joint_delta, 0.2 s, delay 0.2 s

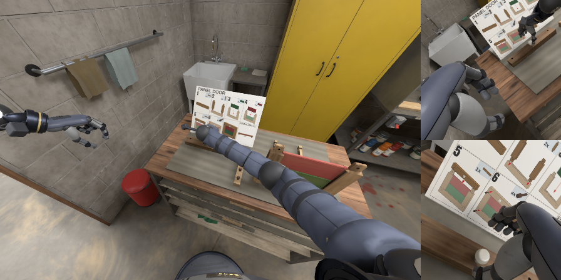R joints 53 4 -60 60 2 -71 79, 708 -39 94, 21 4 -98, 90 -41 18, 68, tips 15 5 124, 21 89 126, 4 88 125, -13 89 121, -27 89 109. L joints 35 70 -18 96 103 -70 -23, 522 368 304, 2 -24 -97, -78 61 -17, 30, tips 15 -24 125, 24 -70 125, 6 -69 125, -10 -40 66, -21 -39 60. Torso joints 843. Base. Head -5 46. Camera 130 -7 675, 69 -6 -72, -9 -100 0

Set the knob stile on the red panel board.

R492495496478491522509499t500500500i500500500m500500500r500500500l500502499 L501500500500500499500501t500501499i500500500m500500500l500500500 B500500500 E500500
